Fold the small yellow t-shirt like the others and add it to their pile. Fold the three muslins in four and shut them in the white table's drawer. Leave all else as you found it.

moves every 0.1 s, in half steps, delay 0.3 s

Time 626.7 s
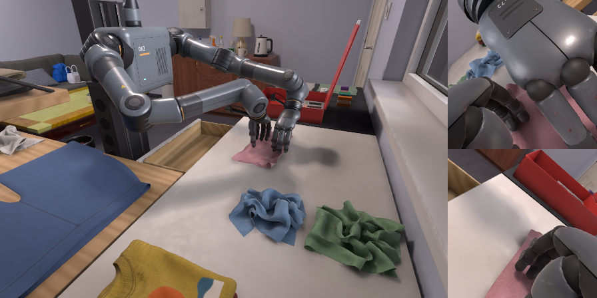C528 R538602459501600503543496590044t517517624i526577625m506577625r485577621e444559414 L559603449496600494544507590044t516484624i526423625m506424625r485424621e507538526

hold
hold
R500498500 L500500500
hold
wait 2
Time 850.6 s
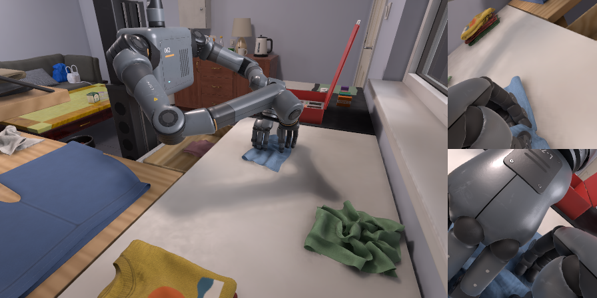C528 R562603448501600501540498591034t517523623i526575625m506574624r485575620e468566407 L541605456500600498540502592005t519457618i525438622m506433622r485430621e537553565

Rt500505499i500495499r500495500 Lt499510502i500494501m500499501r500501500
Rt501519495i499488497m500494498r500495500 L501512502t500502501i500499500m500499500r500505500
Rt503531490i499483495m500491497 Lt500495500i500503500m500501500r500505500
R500508500t504533488i499482495m500490497r500498500 Lt501485496i499510498m500503499
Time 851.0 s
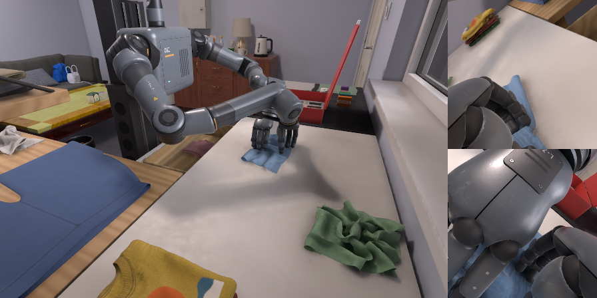C528 R562603448501600501540499591034t517523623i526574625m506572625r485571621e468566407 L541605456500600498540502592027t517472622i526429624m506429624r485429621e537553565

R501506497i499486496m500492498r500497500 L501510502t503474491i499516496m500507498
R501506497t502514494i499488497m500493499r500495500 Lt504470487i499518494m500509497r500501500
R499508498t501511495i499489497r501494500 L501506502498500501500i499513496m500508498r500502500
Rt502512495i499488497m500493499 L501508502i499513496m500506499r500503500
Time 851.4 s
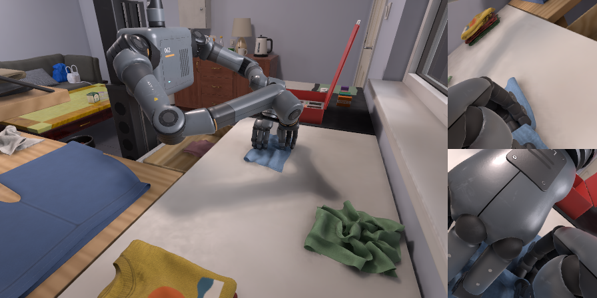C528 R562604448501600501540499591000t519548617i525561622m506562622r486567621e468566407 L541605456500600499540501592007t518459619i525438623m506432623r486433621e537553565

Rt501510496i499489497r500496500 Lt503482491i499514495m500506499r500504500
R501510497t502512495i499488496 Lt503481491i499515495m500507499
R501512497t501511495i499488496m500494498r500497500 Li499516494m500507498r500503500
Rt502517491i499485494m500492497 L501510502t503480490i499517494m500507498
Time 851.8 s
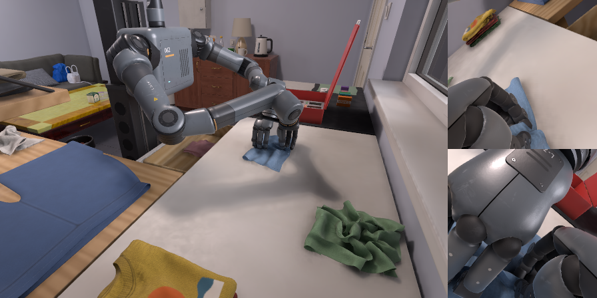C528 R562604448501600501540498591000t518547618i525561623m506560623r486561621e468566407 L541605456499600497540503592000t518454618i525439623m506437623r486436621e537553566

Rt503518490i499484494m500491497 Lm500507498r500502500
R501510497t503519490i499483494 Lt503480489r500502500
Rr500499500 Lt503479489i498519493m500508497
Rt503520490m500491497
Ri499482493m500490496r500498500 Lr500501500
Rt503521489
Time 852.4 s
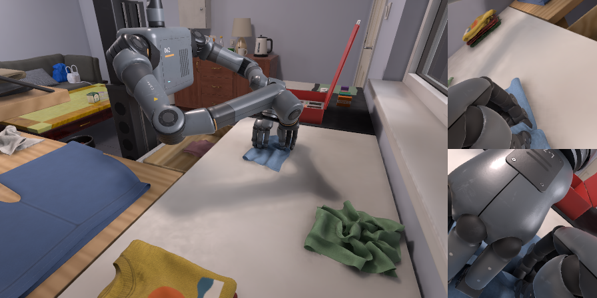C528 R562604448501600501540498591000t518548619i525560624m506559624r487557621e468566407 L541605456499600497540503592000t518453619i525438624m506438623r486441621e537553566

L500510500m500508497
Rr500499500
Lt503478488
hold
R501510497500500500500
Lr500501500
hold
Rm500489496
hold
Rt503521488i498481492
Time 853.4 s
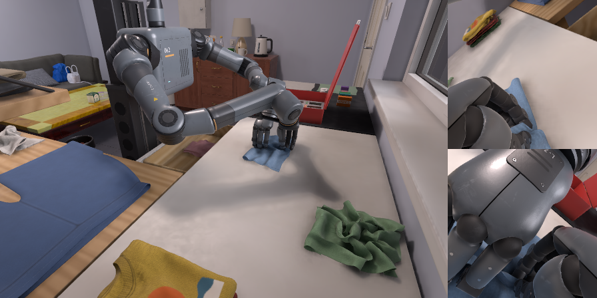C528 R562604448502600502540498592000t518548619i525560624m506559624r487554621e468566407 L541605456499600497540503592000t518453619i525438624m506438623r486442621e537553566

Rt503522488r500499500
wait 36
R500500496499500503500 L501500502
R498490497 L501492502503502501500
R501480497i498480492 L500484500i498520492m500508497
R500474500498500501500 L497478499502500499500
R498474501 L498476501502500499500
R500476500498500501500t504522488m500490496 L500476500t504478488
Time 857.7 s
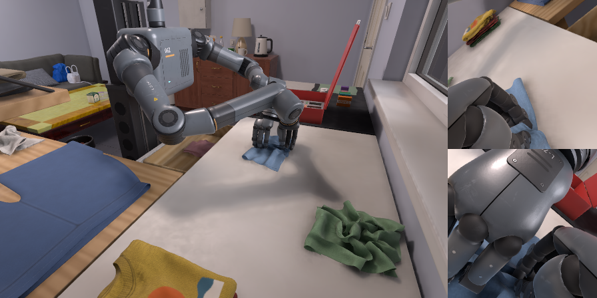C528 R562602447501600501540498592000t518548619i525560624m506557624r487554621e468565406 L542604456499600498540502591000t518453619i525438624m506439623r486442621e537552566

R502478499r500499500 L500478500503500501500
R500478500t504523487m500490495 L500478500m500508497
R500476500498500501500i498479491 L498478501502500499500i498521492r500501500
R500476500 L498478501
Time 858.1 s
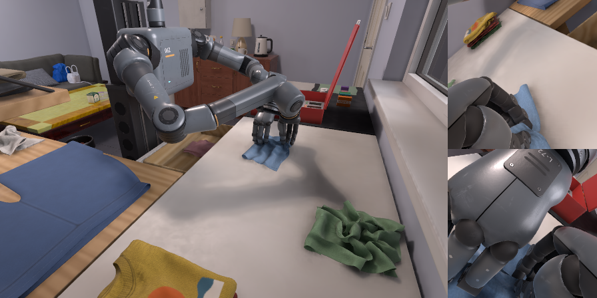C528 R561597447500600500540500592000t518548619i525560624m506557624r487554621e469563406 L541599456499600499540501591000t518453619i525438624m506439623r486442621e538550565

R498476501 L498478501t504477488
R496474500 L497476502t504477487m500509496
R496472500 L494476501
R495474503 L494474501t504477487i498522491r500501500
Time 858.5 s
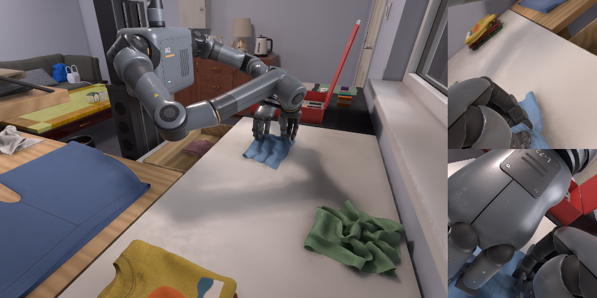C528 R561591447499600499540501592000t518548619i525560624m506557624r487553621e470561405 L541594457500600500540500592000t517453619i525438624m506440624r487443621e539548565

R497474502 L495474503
R497474502 L495476503
R497474502 L497476502
R496474500 L497476502
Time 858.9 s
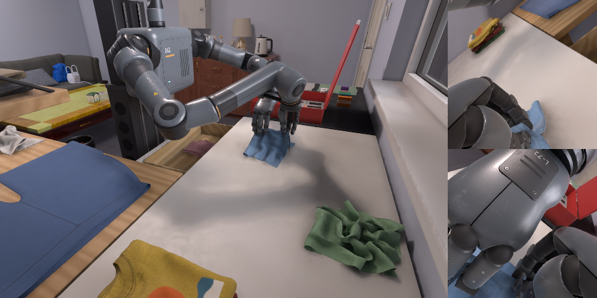C528 R560586448500600499540501592000t518548619i525560624m506557624r487553621e471560404 L540588457500600500540500592000t517453620i525438625m506440624r487444621e540546566

R496474500 L495476503
R495474503 L495476503
R495472503 L494474501
R497472502 L496474500
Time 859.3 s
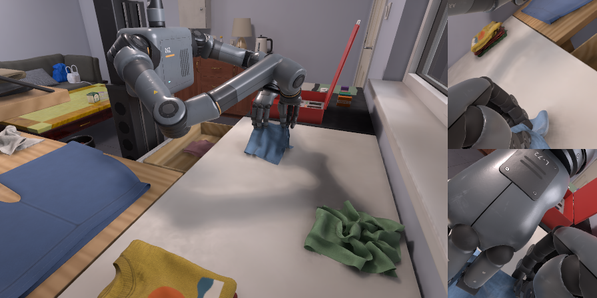C528 R559580448500600499540501592000t518548619i525560624m506557624r487553621e471558403 L539583457500600500540500592000t517453620i525438625m506440624r487444621e540544566

R497474502 L497476502
R497474502501500502500 L495476503
R497474502 L495474503
R496474500 L495474503
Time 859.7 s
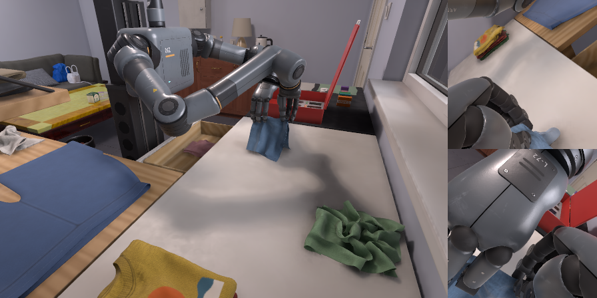C528 R558574449500600499540501592000t518548619i525560624m506557624r487553621e472556402 L538577458500600500540500592000t517453620i525438625m506440624r487444621e541542566

R496474500 L495476503
R496476500 L496478500
R498484501 L497486499
hold
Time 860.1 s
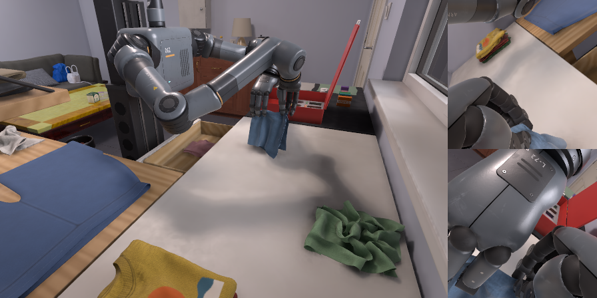C528 R557568449499600500540501592000t518548619i525560624m506557624r487553621e473554402 L537572458500600500540500592000t517453620i525438625m506440624r487444621e541539567

hold
hold
hold
L498500501
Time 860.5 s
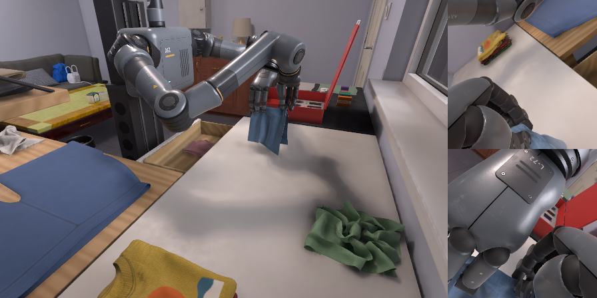C528 R557565449499600500540501592000t518548619i525560624m506557624r487553621e473553402 L537569458500600500540500592000t517453620i525438625m506440624r487444621e542539566

R500502500
hold
R500500500
hold
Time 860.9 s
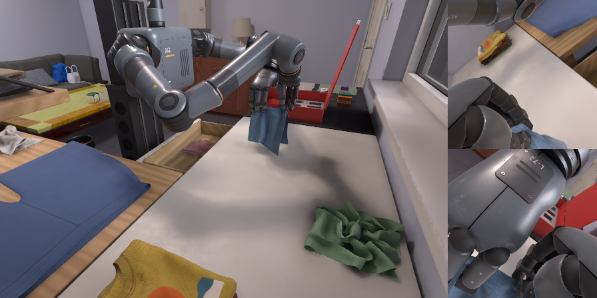C528 R557565449499600500540501592000t518548619i525560624m506557624r487553621e473553402 L537569458500600500540500592000t517453620i525438625m506440624r487444621e542539567

hold
hold
hold
hold
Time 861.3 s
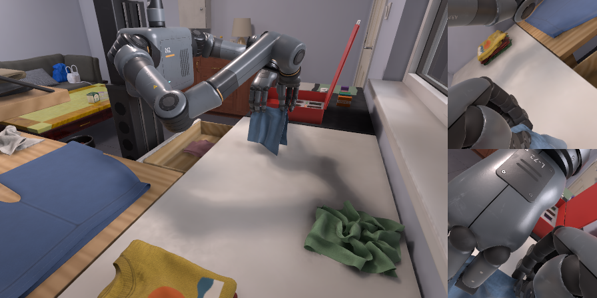C528 R557566449499600500540501592000t518548619i525560624m506557624r487553621e473553402 L537569458500600500540500592000t517453620i525438625m506440624r487444621e542539567

hold
hold
hold
hold
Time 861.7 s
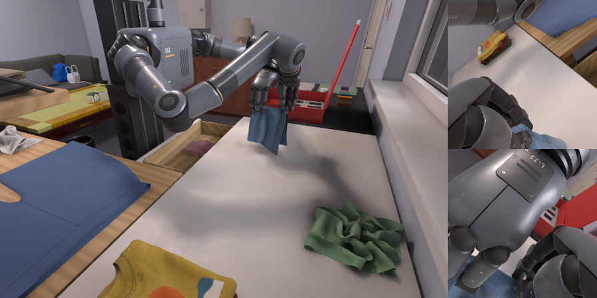C528 R557566449499600500540501592000t518548619i525560624m506557624r487553621e473553402 L537569458500600500540500592000t517453620i525438625m506440624r487444621e542539567

B494500500
B481500500
B467500500
B455500499
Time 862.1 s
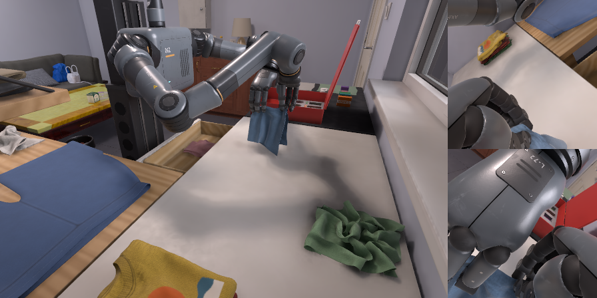C528 R557566449499600500540501592000t518548619i525560624m506557624r487553621e473553402 L537569459499600500540500592000t517453620i525438625m506440624r487444621e541539567

B446500499
B443500499
B444500500
B450500500
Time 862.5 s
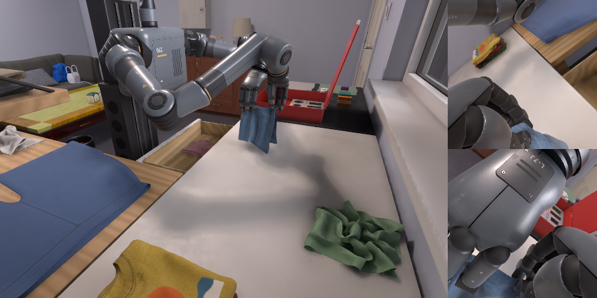C528 R542566455499600500540501592000t518548619i525560624m506557624r487553621e455553409 L522569464499600500540500592000t517453620i525438625m506440624r487444621e524539574

B459500500
B472500499
B487500500
hold
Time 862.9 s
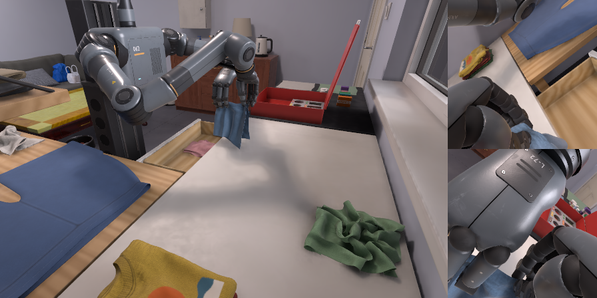C528 R520565464499600500540501592000t518548619i525560624m506557624r487553621e435553417 L500569473500600500540500592000t517453620i525438625m506440624r487444621e503539582

hold
hold
hold
hold
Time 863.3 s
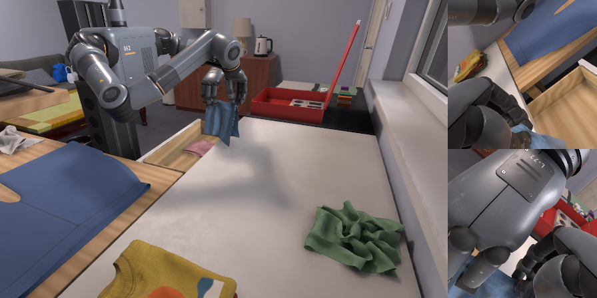C528 R515566465499600500540501592000t518548619i525560624m506557624r487553621e432553418 L495569475500600500540500592000t517453620i525438625m506440624r487444621e500539583

hold
hold
hold
hold
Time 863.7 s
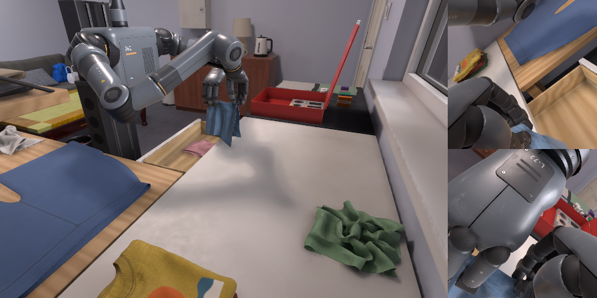C528 R515565466499600500540501592000t518548619i525560624m506557624r487553621e432553418 L495569475500600500540500592000t517453620i525438625m506440624r487444621e500539583

hold
hold
hold
L500500500
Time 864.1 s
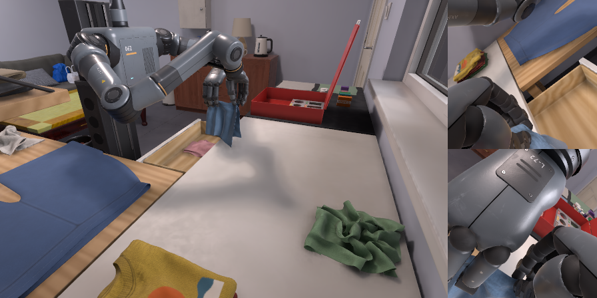C528 R515566466499600500540501592000t518548619i525560624m506557624r487553621e432553418 L495569475500600500540500592000t517453620i525438625m506440624r487444621e500539583

hold
hold
hold
hold
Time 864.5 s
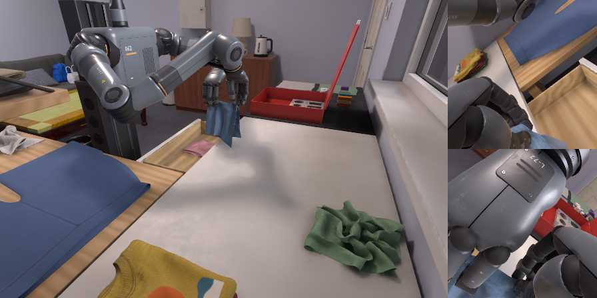C528 R516566465499600500540501592000t518548619i525560624m506557624r487553621e432553418 L496569475499600500540500592000t517453620i525438625m506440624r487444621e500539583

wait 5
R478502495 L477502493
R455504487 L455504487
R446506484 L444504485
R446504484 L446506484
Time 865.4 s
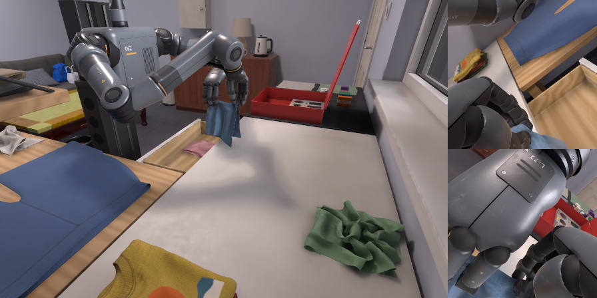C528 R515566465499600500540501592000t518548619i525560624m506557624r487553621e430554417 L495569475499600500540500592000t517453620i525438625m506440624r487444621e500539583

R449506484 L447506485
R449506484 L447506485
R449506484502500499500 L447506485
R449506484 L447506485
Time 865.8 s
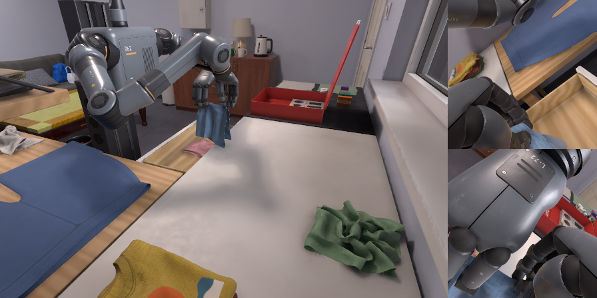C528 R503567462500600499540501592000t518548619i525560624m506557624r487553621e420557413 L483571471500600500540500592000t517453620i525438625m506440624r487444621e500541579

R449506484 L447506485
R449504484 L449506484
R449504484 L447506485
R449506484 L447506485
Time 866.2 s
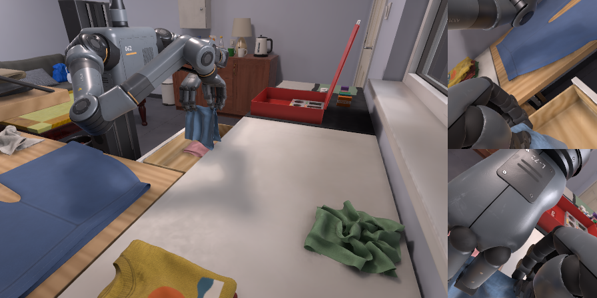C528 R492568459500600500540500592000t518548619i525560624m506557624r487553621e409560409 L472572468500600500540500592000t517453620i525438625m506440624r487444621e500542575

R449506484 L447506485
R450508483 L450508483
R463520478 L462522479
R475534473 L476536475
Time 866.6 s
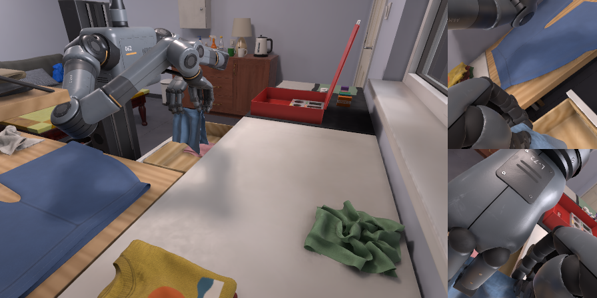C528 R481570456500600500540500592000t518548619i525560624m506557624r487553621e397561407 L461573464500600500540500592000t517453620i525438625m506440623r487444621e500544568

R482542471 L482540471
R482542471500502500500 L482540471
R481542469 L481540472
R481542472500500500500 L482542474
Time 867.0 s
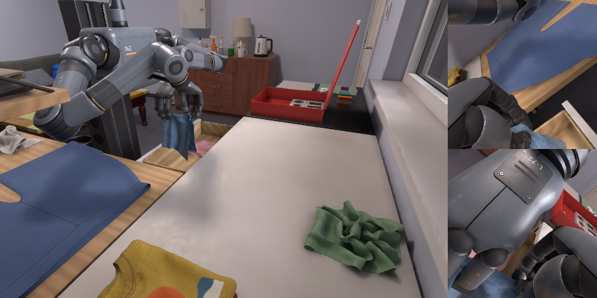C528 R473575451500600500540500592000t518548619i525560624m506556624r487553621e387562407 L453579460500600501540500592000t517453620i525438625m506440623r487444621e498548562

R488540479 L488542479
R494542490 L494540487
R496542493 L498540492
R498538492 L497538495
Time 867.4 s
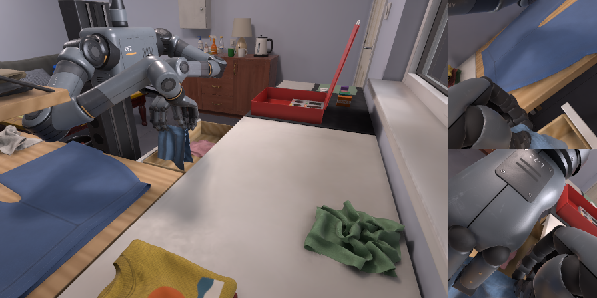C528 R469584445500600500540500591000t518548619i525560624m506556624r487553621e379564408 L449588453500600501540500591000t517453620i525438625m506440623r487444621e495552556

R498524497 L498524497
hold
hold
hold
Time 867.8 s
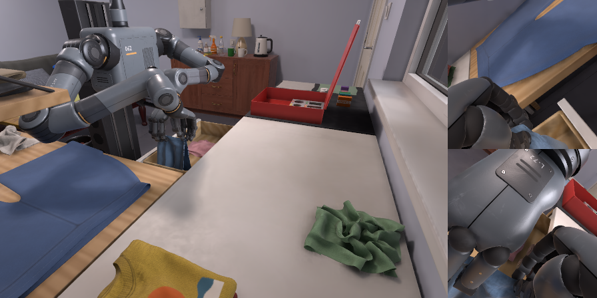C528 R469593443500600500540500592000t518548619i525560624m506556624r487553621e376565410 L448597452500600500540500591000t517453620i525438625m506440623r487444621e493555556

hold
hold
hold
hold
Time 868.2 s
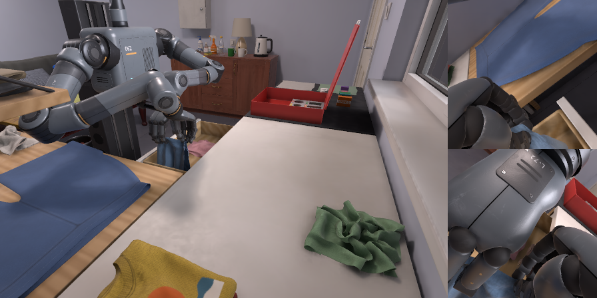C528 R469593443500600500540500592000t518548619i525560624m506556624r487553621e376565410 L449597452500600500540500591000t517453620i525438625m506440623r487444621e493555556

hold
hold
hold
hold
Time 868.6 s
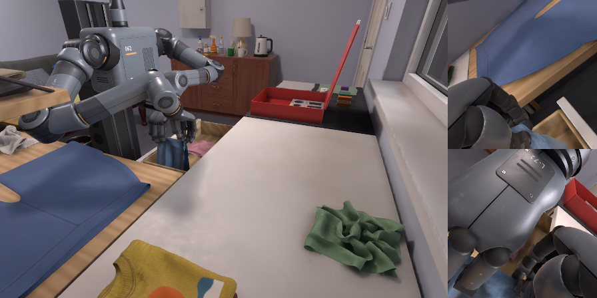C528 R469593443500600500540500592000t518548619i525560624m506556624r487553621e376565410 L449597452500600500540500591000t517453620i525438625m506440623r487444621e493555556

hold
hold
R499500498 L499500498
R496502493 L497502495
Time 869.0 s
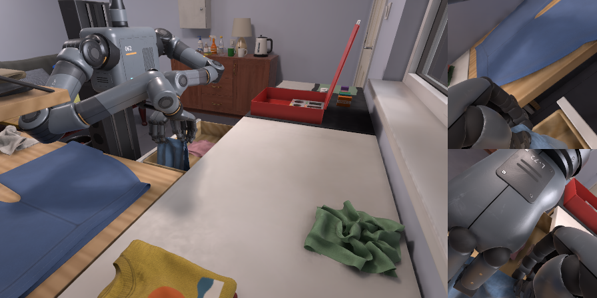C528 R469593443500600500540500592000t518548619i525560624m506556624r487553621e376565410 L449597452500600500540500591000t517453620i525438625m506440623r487444621e493555556

R497504490 L495504491
R497504490 L494504490
R497504490 L497502490
R496504489 L497502490
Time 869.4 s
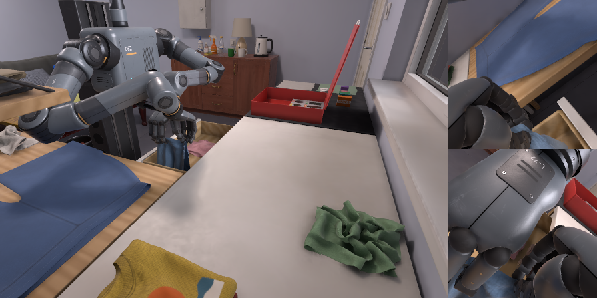C528 R468594442500600500540500592000t518548619i525560624m506556624r487553621e376565410 L448597451500600500540500591000t517453620i525438625m506440623r487444621e493555555

R497504490 L495502491
R497504490 L495504491
R497502490 L497504490
R498504492 L497504495
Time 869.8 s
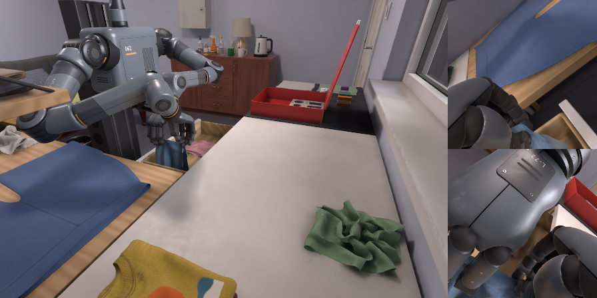C528 R467595440500600500540500592000t518548619i525560624m506556624r487553621e374565410 L447598449500600500540500591000t517453620i525438625m506440623r487444621e492556553

R499508498 L499508498
R501512502 L499510503
R502512503 L499510503
R501510502 L501510502
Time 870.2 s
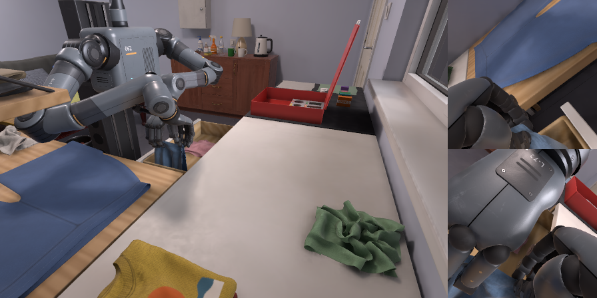C528 R467596438500600500540500592000t518548619i525560624m506556624r487553621e373565410 L447599447500600500540500591000t517453620i525438625m506440623r487444621e492556551

R501510502 L501512502
R501510502 L499512503
R503508505 L500510504
R502508508 L504508507
